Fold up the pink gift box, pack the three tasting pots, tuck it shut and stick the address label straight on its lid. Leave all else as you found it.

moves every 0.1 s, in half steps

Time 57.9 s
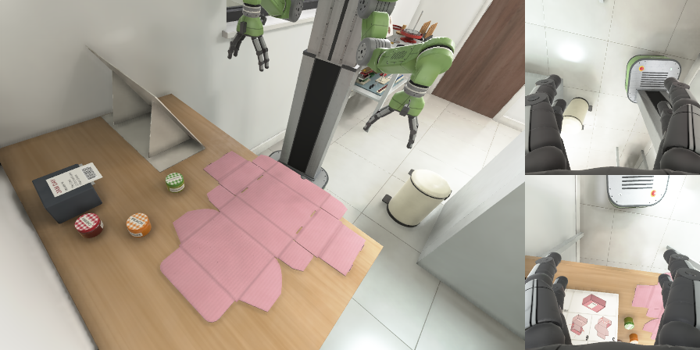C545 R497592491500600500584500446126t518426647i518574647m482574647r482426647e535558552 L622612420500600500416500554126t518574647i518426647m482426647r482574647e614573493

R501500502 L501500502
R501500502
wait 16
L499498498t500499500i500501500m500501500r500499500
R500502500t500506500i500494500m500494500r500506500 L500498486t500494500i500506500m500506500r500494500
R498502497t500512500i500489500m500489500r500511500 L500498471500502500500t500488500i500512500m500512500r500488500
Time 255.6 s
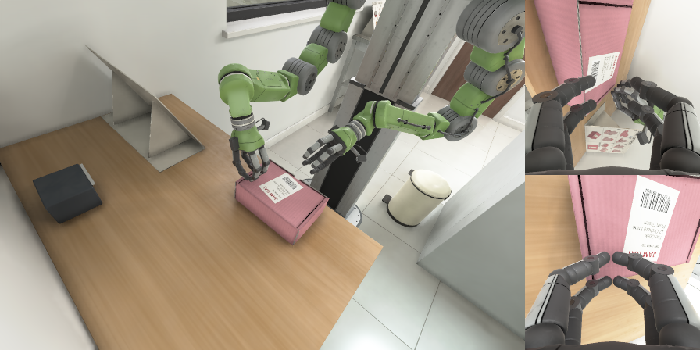C545 R509628374526594477571466439006t518488645i518510645m482511645r482489645e540584447 L550618381426547453479416450044t518530646i518470646m482469647r482531646e672598423

R500520500 L493494484551450493500
R500514503 L493494484553450492500
R501508504 L492494483550450492500
Rt500498501 L492494483550450492500
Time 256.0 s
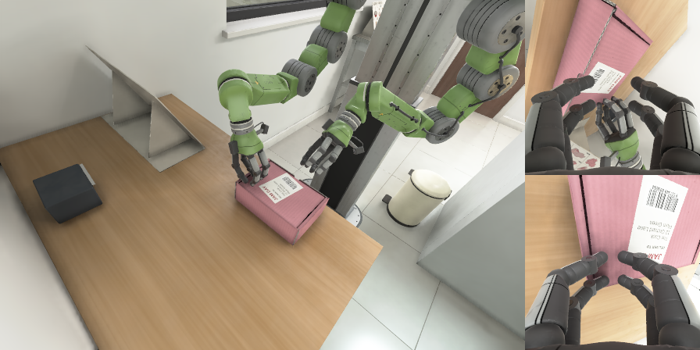C545 R509630373526594477571465439011t518487645i518515646m482515646r482488646e540585447 L550617377447569451500441419045t518531646i518469646m482469647r482531646e655600421

Rr500497501 L492496483551450493500
Rt500496502r500496501 L493496481553452492500
Rr500495501 L494496479551452490500
Rt500495502r500495502 L494496479550452492500
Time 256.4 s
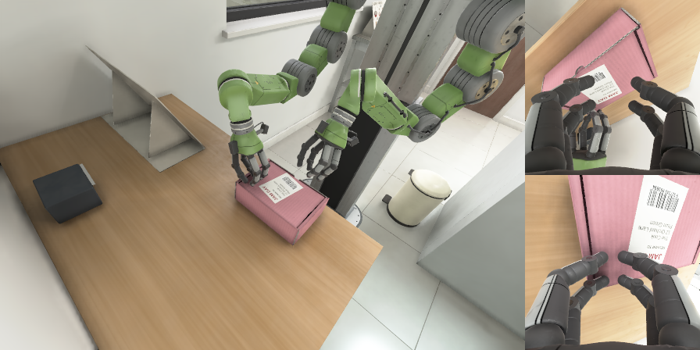C545 R509630373526594477571465439011t518487645i518515646m482515646r482487646e540585447 L549617373464585462525470408045t518531646i518469646m482469647r482531646e635596416

Rr500495502 L495496480551450493500
Rt500494502r500495502 L495496480551452493500
Rr500494502 L495496480550454492500
L496498482545456493500
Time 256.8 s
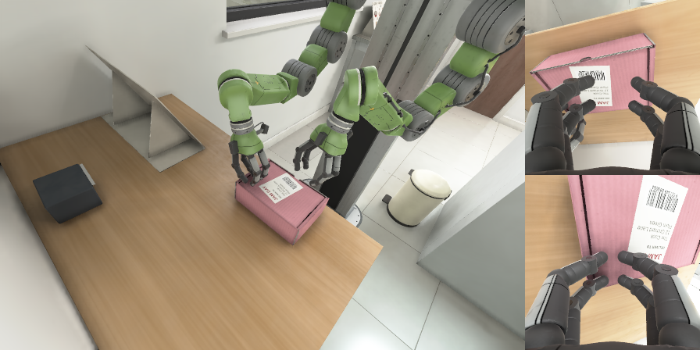C545 R509630373526594477571465439012t518487646i518515646m482515646r482487646e540585447 L547617369479597490560504420045t518531646i518469646m482469647r482531646e622590407

Rt500494503 L498498486537464495500
Rt500493503r500494502 L499500490526476498500
Rr500493503 L499500496513488499500
R501508501
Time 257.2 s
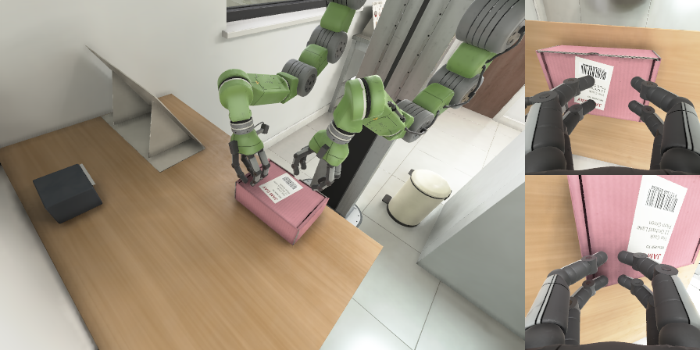C545 R509630373526594477571465439012t518486646i518515646m482515646r482486646e540585447 L547617367482598506574517435045t518531646i518469646m482469647r482531646e617587401

L501498501
Rt501493502
Lt500501500
Rt501492502 Lt500507502i500493502m500494502r500506502
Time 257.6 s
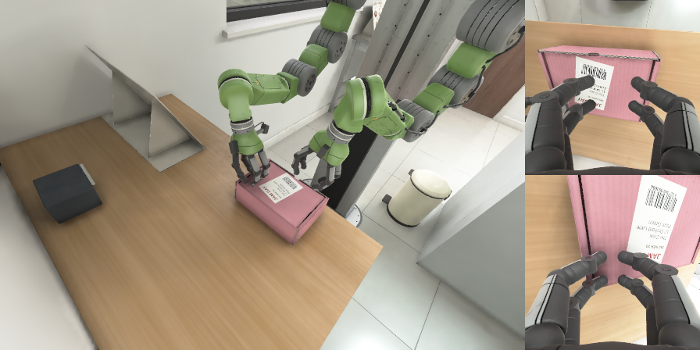C545 R509630373526594477571465439013t519486646i518515646m482515646r482485646e540585447 L547617367482598506574518436045t518531646i518469646m482469647r482531646e617587401

Lt500519504i500480504m500480504r500520504
Lt500531502i500466502m500467502r500534502
Lt500535498i500465498m500465498r500535498
Rt500492503 Lt500523496i500476496m500476496r500524496
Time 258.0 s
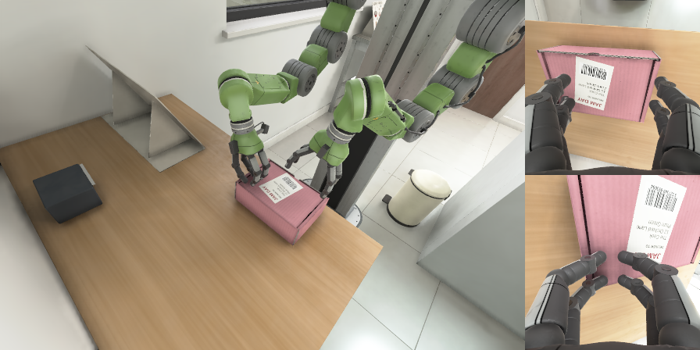C545 R509630373526594477571465439013t519485646i518515646m482515646r482485647e540585447 L547617367482598506574517435109t518563650i518438649m482438650r482563650e617587401

Rr500493502 Lt500512497
Li500496499
Lt500501500
hold
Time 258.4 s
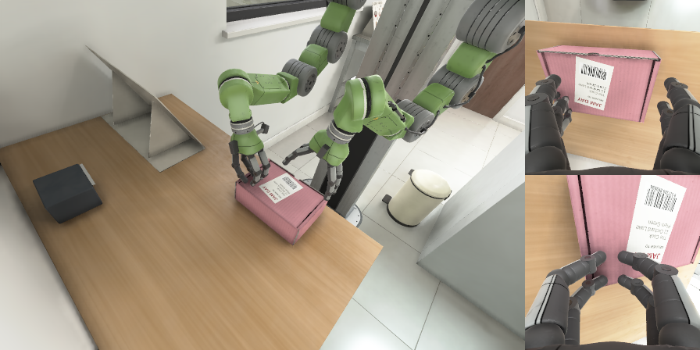C545 R509630373526594477571465439014t519485647i518515646m482515646r482485647e540585447 L547617367482598506574517435126t518574647i518426647m482426647r482574647e617587401

Rt499492502 L499502501t500489500i500506500m500505500r500495500
L497504503t500487500i500512500m500511500r500489500
L497504503i500511500m500511500r500489500
L497504503t500493499i500511499m500511499r500489499
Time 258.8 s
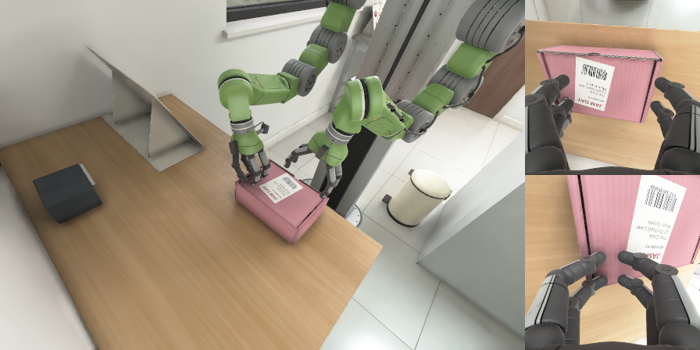C545 R509630373526594477571465439014t518485646i518515646m482515646r482485646e540585447 L547618367482598506574517435107t518561647i518438647m482438647r482562647e617587401

L496506501t500494500i500511500m500511500r500489500
Rt500493503 L494506503t500495500i500511500m500511500r500489500
L494508503t500495500i500512500m500512500r500488500
L494508503501500499500t500494500i500512497m500511498r500489498
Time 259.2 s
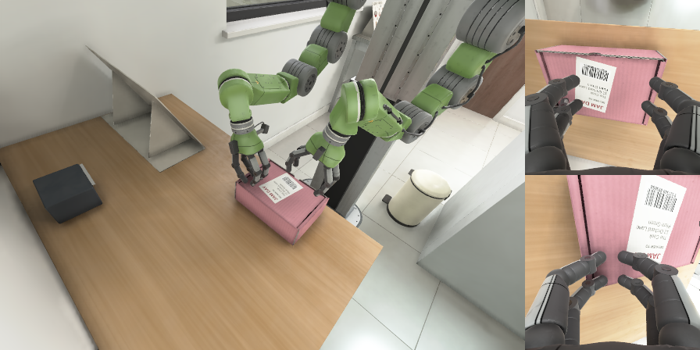C545 R509630373526594477571465439014t518485647i518515646m482515646r482485646e540585447 L546619367482598506574517435089t518555647i518450647m482450647r482550647e617588401

L493510504t500493500i500512492m500512493r500488493
L490512504t500492500i500513486m500512487r500488487
L490516504t500491497i500510487m500511486r500489486
L491516503t500491493i500503493m500503493r500496493
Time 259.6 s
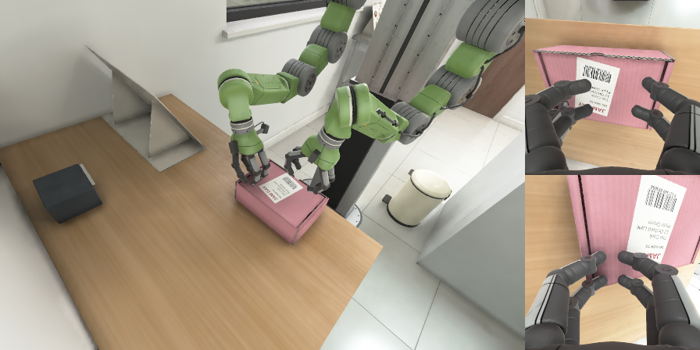C545 R509630373526594477571465439014t518485647i518515646m482515646r482485646e540585447 L543622368483598507574517436059t518543645i518468632m482468633r482532633e615589401

L490516504t500491490i500502497m500503496r500497496
L489518505t500490487
L489518505t500488495i500508497m500509497r500492497
L489518505500500500500t500502501i500500499m500500499r500500499
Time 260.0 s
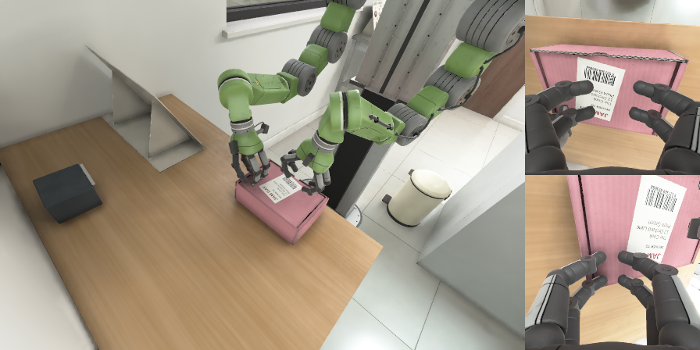C545 R509630373526594477571465439014t518485647i518515646m482515646r482485646e540585447 L541626369483598507574517435042t518530634i518472630m482472630r482528630e614591401

Rr500494503 L493518504t500501499r500501500
L493516504t500497498i500504499m500504499r500496499
Rt500493502 L494514503500500500500t500497496i500499501m500499501r500502501
L497514503m500498501
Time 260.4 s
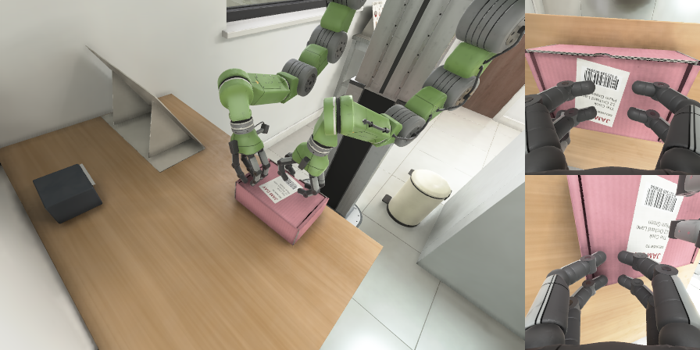C545 R509630373526594477571465439014t518485647i518515646m482515646r482485647e540585447 L540629370483598507575517436041t518530633i518473630m482473630r482527630e614592401

L499514501t500501498
L499510501i500498500m500498500
L499508501
Rr500493502 L499508501
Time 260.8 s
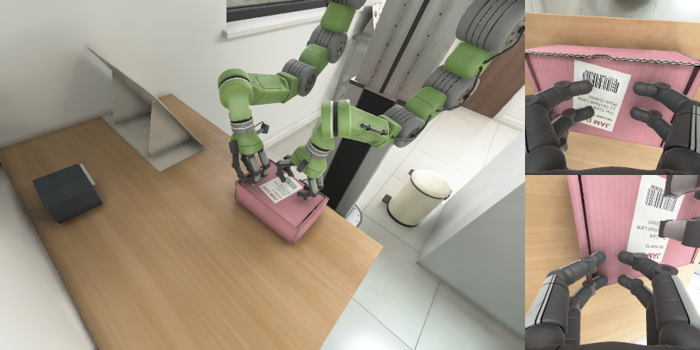C545 R509630373526594477571465439014t518485647i518515646m482515646r482485647e540585447 L539632370483598507575517436045t518530631i518469631m482469631r482531631e614593402

L499506501
L499504501
Rt500494501 L501506501
L501508501
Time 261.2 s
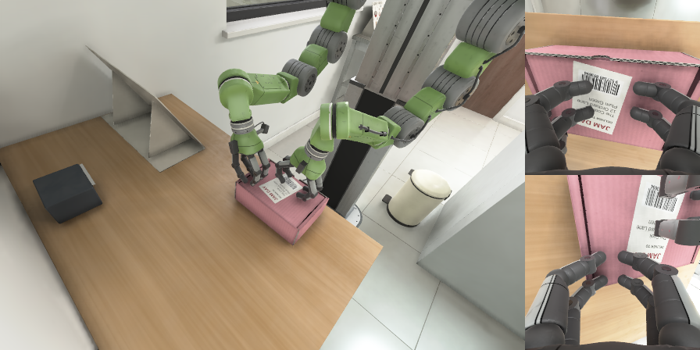C545 R509630373526594477571465439014t518485646i518515646m482515646r482485647e540585447 L539633370483598507574517435045t518530631i518469631m482469631r482531631e614593402

L500508500
Rt500495502 L499506501
hold
Rt500500501i500497499m500496499r500502500 L501502501
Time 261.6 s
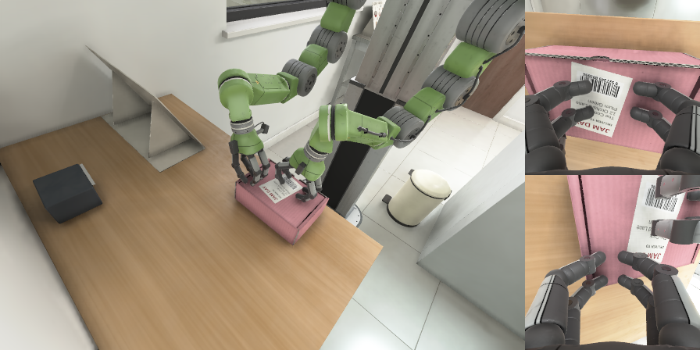C545 R509630373526594477571465439014t518485646i518515646m482515646r482485647e540585447 L539634370483598507575517436045t518531630i518469631m482469631r482531631e614593402

Rt500505499i500491497m500491497r500508497
Rt500507497i500488495m500488495r500512495
Rt500504499i500493498m500494498r500507497 Lt500501501
Rt500494503i500508503m500508503r500493503 L500502503
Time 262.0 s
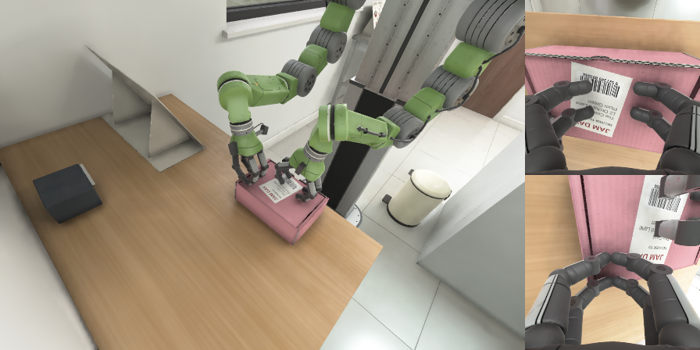C545 R509631373526594477571466439000t518491644i518506643m482507644r482493644e540585447 L539634370484598507575517436046t518531630i518469631m482469631r482531631e614593402

Rt500492504r500492503 L497502506
Rt500491503
Rt500491503i500503501r500494502
Rt500491503r500494502
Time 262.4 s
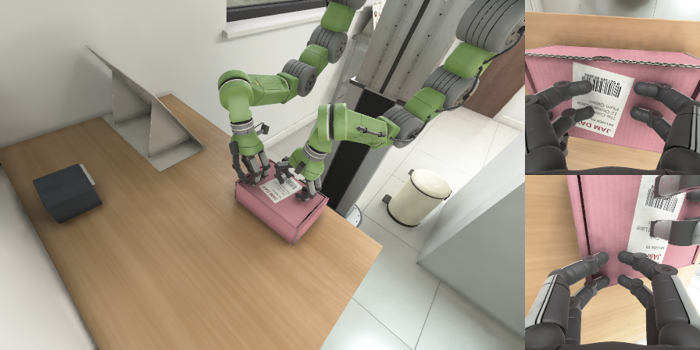C545 R509631373526594477571465439011t518488645i518515647m482515647r482488645e540585447 L538634371484598507575517436046t518531630i518469631m482469631r482531631e614593402

R499500501t500491503r500494502 L500500500500500500500
Rt500490503r500493502 Lt501500501
R500502503
Rt500492503
hold
Rt501492503 L501500504
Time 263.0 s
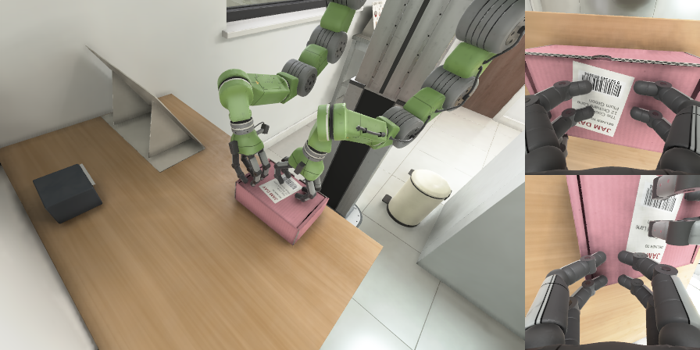C545 R509630373526594477571465439014t518485647i518515647m482515647r482485646e540585447 L538634370484598507575517435046t519531631i518469631m482469631r482531631e614593402

R501508504r500496501 L503502506
R503510506 L503502509501500501500
L500502508
L496502507t499500500
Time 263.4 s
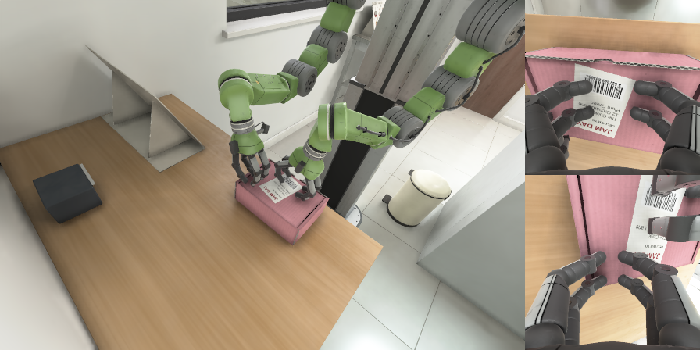C545 R509630373526594477571465439014t518485647i518515647m482515647r482484646e541585447 L538634371484598507574517435046t519531631i518469631m482469631r482531631e614593402

L493502507
L493502507
Rr500497502 L494502505
Rt500492502 L497502506
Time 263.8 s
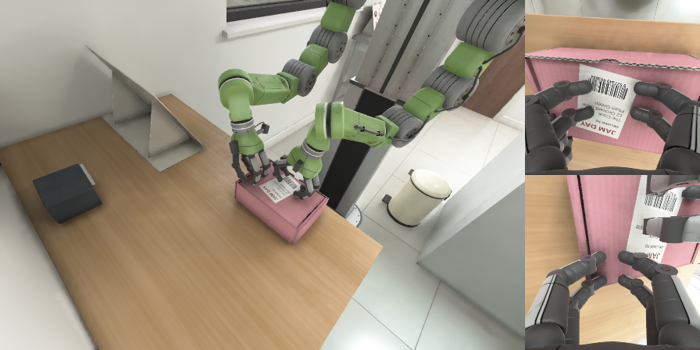C545 R509630373526594477571465439014t518485647i518515647m482515647r482484646e540585447 L537634372484598507574517435046t518531630i518469631m482469631r482531631e613593402

hold
Rr500497501
Lt500499501
hold
L499500501
L499492501
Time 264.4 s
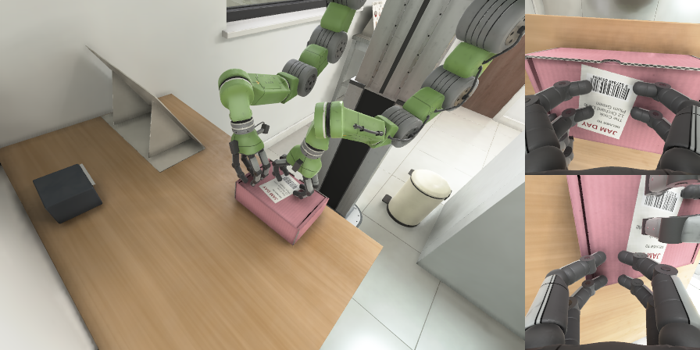C545 R509630373525594477571466439014t518485646i518515647m482515647r482485646e541585447 L537634373484598507574517435045t518530631i518469631m482469631r482532631e613593402

L503484500500502500500
L511476497499506499500r500499499
Rr500497502 L520476498497516494500t500501500
L527484505493532487500
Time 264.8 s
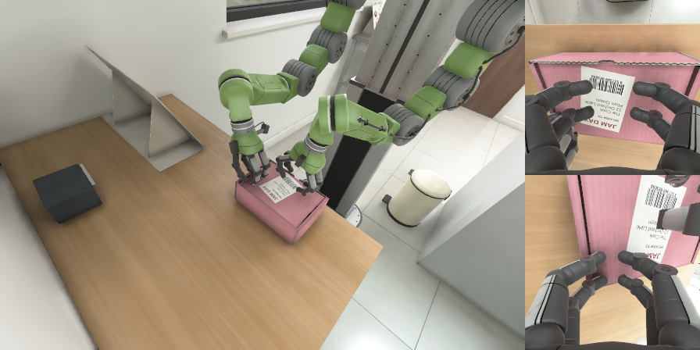C545 R509630373526594477571465439014t518485646i518515647m482515647r482485647e541585447 L540630372487599507569514429046t518531631i518469631m482469631r482531630e613592402

L534496512492548480500
L538502517491556476500
Rt501493503 L541502517489558474500
L539502518491556476500
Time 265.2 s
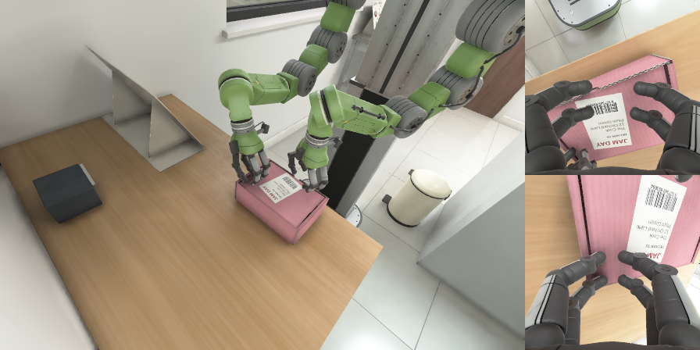C545 R509630373525594477571465439014t518485647i518515647m482515647r482485647e541585447 L548630376506600501536499407046t518531631i518469631m482469631r482531630e613586405

L534504515491550479500
L521516511495534486500
L511526506496516493500
Rt500494502r500496501 L503524503
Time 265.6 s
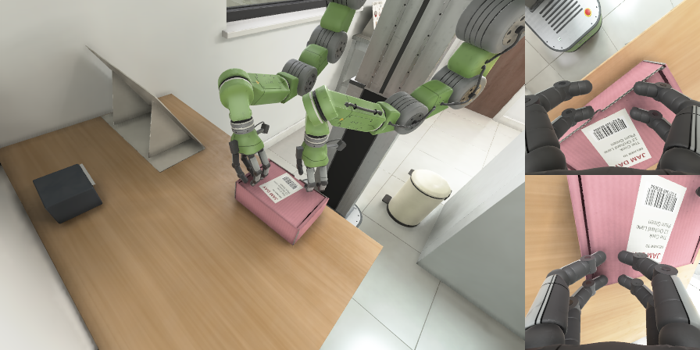C545 R509630373526594477571466439014t519485647i518515647m482515647r482485647e540585447 L553634378515599495516493402046t518531631i518469631m482469631r482531630e614585407

L501516501
L500510500500500500500
Rr500496501 L501508499
hold
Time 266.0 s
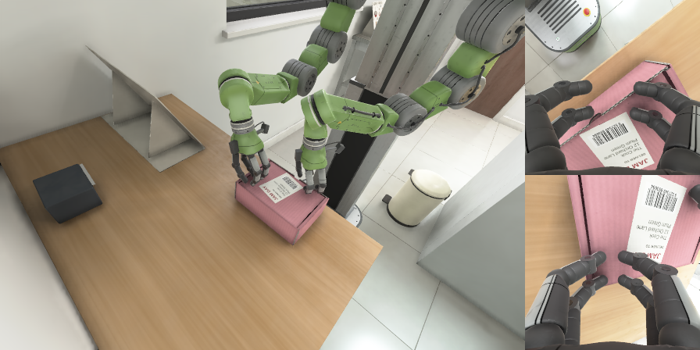C545 R509630373526594477571466439014t518485647i518515647m482515647r482485647e541585447 L552636377515599495516493402046t518531631i518469631m482469631r482530629e614586407

L501502501r500501501
hold
L501502501r500501502
Rr500496501
Rt501494501 L500502503501502499500r500501502
L497502506
R503510503t501495501 L496504507
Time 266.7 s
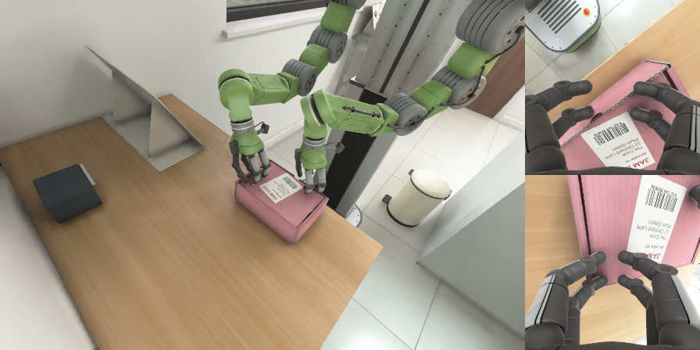C545 R509630373525594477571466439014t519485646i518515647m482515647r482485646e540585447 L552636378515599495515493401046t518531631i518469631m482469631r482531630e614586407

Rr500496501 L497504506
L497504506
Rt500495502 L496504504
L496504504
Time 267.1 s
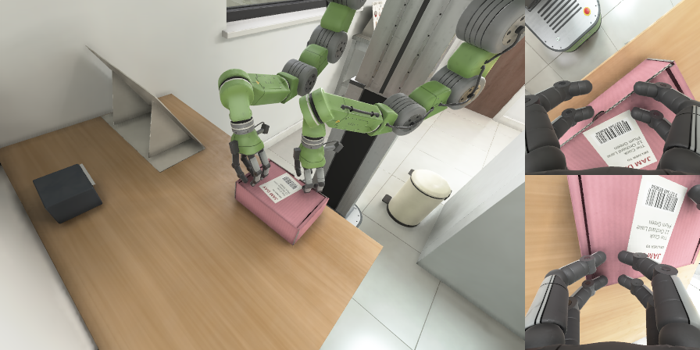C545 R509630373525594477571466439014t519485646i518515647m482515647r482485646e541585447 L551636378515599495515492401046t518531631i518469631m482469631r482532630e614586408

L497504506
Rt500496503 L496504507r500499502
Rr500496502
R503510503501500499500r500496502 L497504506503502500500
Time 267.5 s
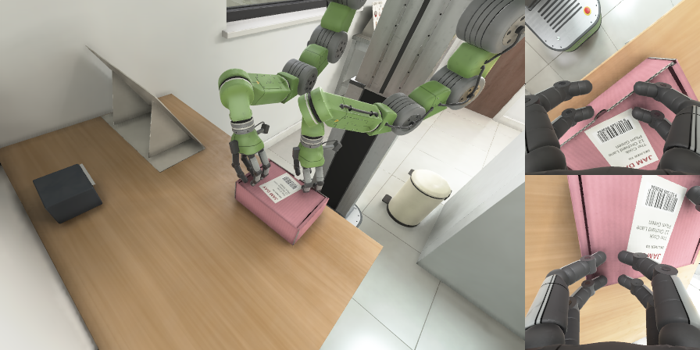C545 R509630373525594477571466439014t518485647i518515647m482515647r482484646e540585447 L551635379515599494516492402046t518531631i518469631m482469631r482534631e613586408

R503510503 Lr500496501
hold
Lr500495500
R503512503t501496501 Lr500494500
R503516503
R503518503 Lr500494500
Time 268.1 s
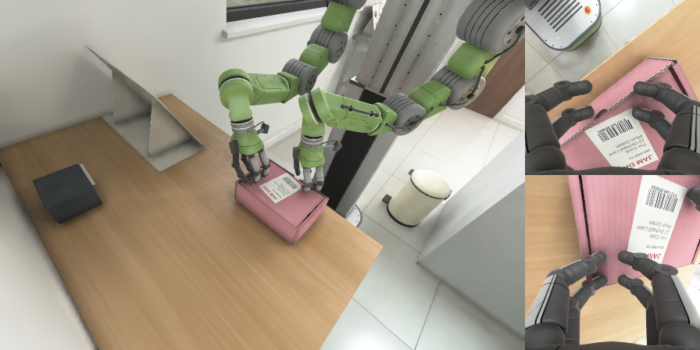C545 R509630373525594477571466439013t518486646i518515647m482515647r482485646e540585447 L551635379514599495516492402046t518531631i518469631m482469631r482534631e613586408

L496504504r500493500
L494504505
R504516502 L493504507r500492500
Rt501494502 L493504507r500491499
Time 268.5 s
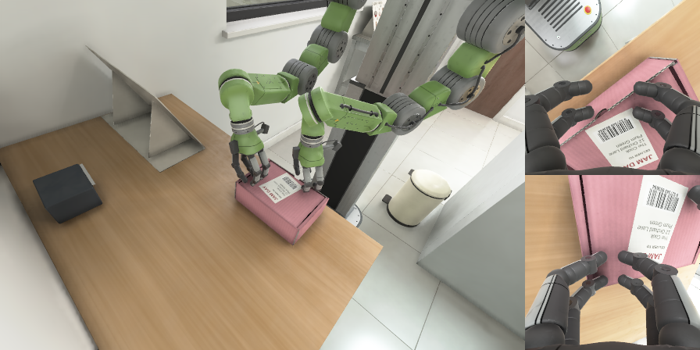C545 R509630373525594477571466439013t518486646i518515647m482515647r482485646e540585447 L551635379514599495516492402046t518531631i518469631m482469631r482535632e613586408

L491504508r500490499
hold
Lr500489498
Rr500495503 Lr500488498
Lr500487497
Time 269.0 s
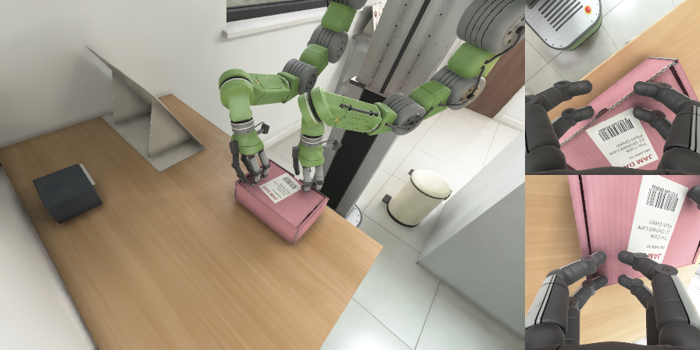C545 R509630373525594477571466439013t519485646i518515647m482515647r482485646e540585447 L550635379514599495517492402046t518531631i518469631m482469631r482535632e613586408

Lr500486497
R506518503 Lr500487497
R507522502t500495502
R508524500 L493502507
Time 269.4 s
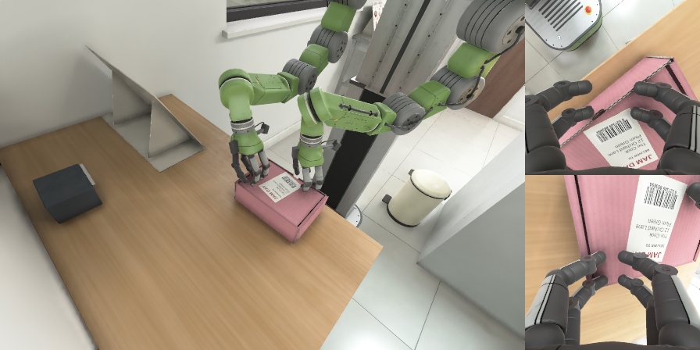C545 R509630373524594477571466439014t519485646i518515647m482515647r482486647e540585447 L550635379514599495516492402046t518531631i518469631m482469631r482532631e613586408

L491504508
Rt500495503 L490504510r500488497
R507526502 L488504508
L488504508
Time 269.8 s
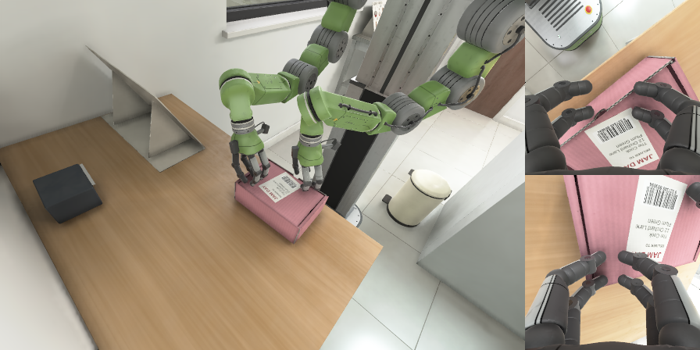C545 R509630373524594477572467439014t519485646i518515647m482515647r482485647e540585447 L550635380514599495517492402046t518531631i518469631m482469631r482533631e612586408

R507526502 L487504510r500486496
Rt500496502 L486504511r500485496
hold
Rr500494502 Lr500487496
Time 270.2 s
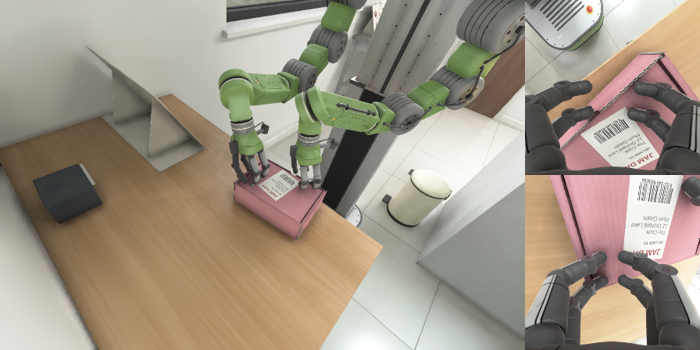C545 R509630373524594477572467439013t518486646i518515647m482515647r482486647e540585446 L549636381514599495516493402046t518531631i518469631m482469631r482527629e612586408

Lr500491497
Lr500492498
Rt500494503r500492502
Lr500493498
Lr500494499
L491500503r500495499
L491498503
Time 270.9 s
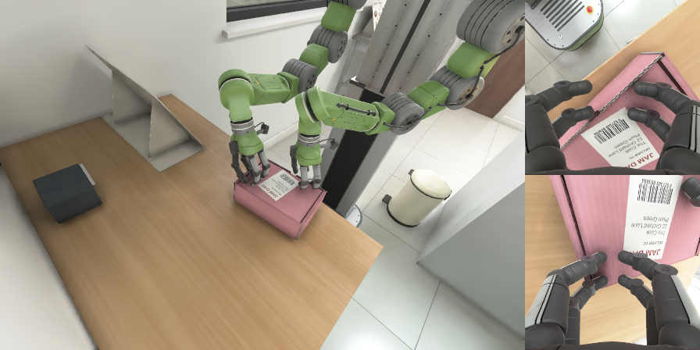C545 R509630373525594477572467439013t518486646i518515647m482515647r482486646e540584446 L549636381514599495516493402046t518531631i518469631m482469631r482527629e612586408

L491496503r500496499
Rr500492503 Lr500496499
L494496503r500497499
L497496503r500501500
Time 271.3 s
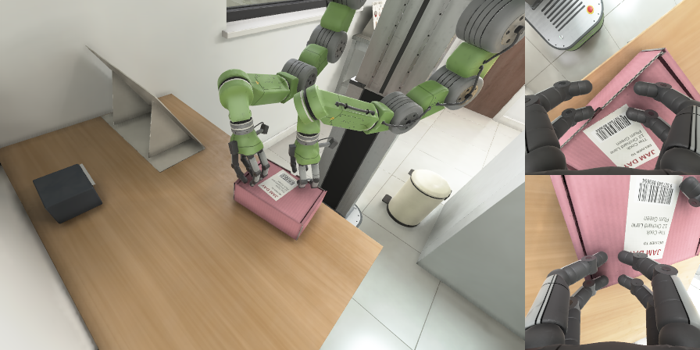C545 R508630373525594477572466439012t518487646i518515647m482515647r482487646e540584446 L548635381515599495515493401046t518531631i518469631m482469631r482525629e611585408

Rt501493503r500490503 L500496500r500505501
Rt501492503 L501496499r500505501
Rr500489503 L501496499r500504501
Rt501491503 L500496500
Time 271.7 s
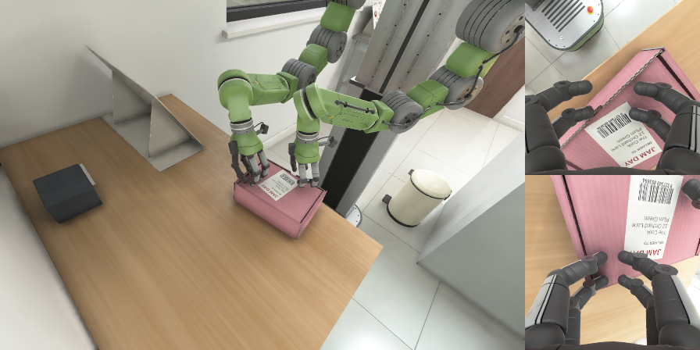C545 R509630373525594477572466439012t518487646i518515647m482515647r482486646e540584446 L548634382515599496515493401046t518531631i518469631m482469631r482530630e611585408

hold
Rr500489504
hold
Rr500489504
hold
Rt501492504
Rr500488504 L503500497
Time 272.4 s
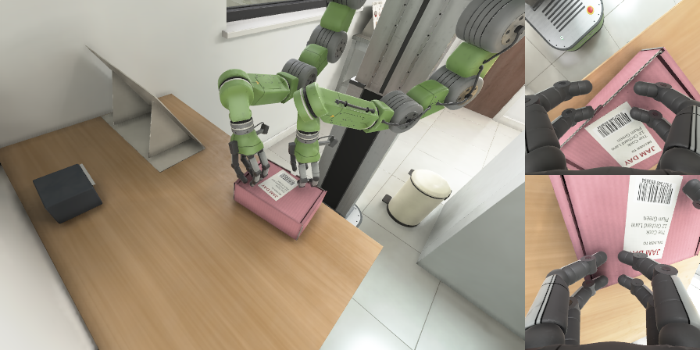C545 R509630373525594477572466439013t518486646i518515647m482515647r482486646e540585447 L548634382515599496515493401046t518531631i518469631m482469631r482531631e611585408

hold
hold
hold
R508512503t501491503
R508496503t501489503i500502500m500502500r500486503
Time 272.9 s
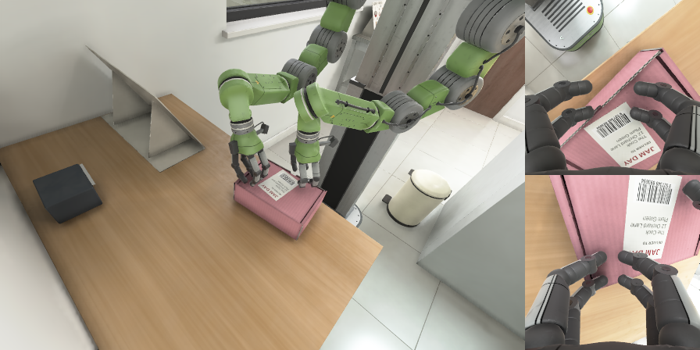C545 R509630373525594477572466439014t518485647i518515647m482515647r482485647e540584446 L548634381515599496515493401046t518531631i518469631m482469631r482531631e611585408

R504480504t501486502i500505500m500505500r500483503
R500466508500496500500r500484502
R498470521496478504500t500499499r500495500
R498486532493456510500t499506498r500507498
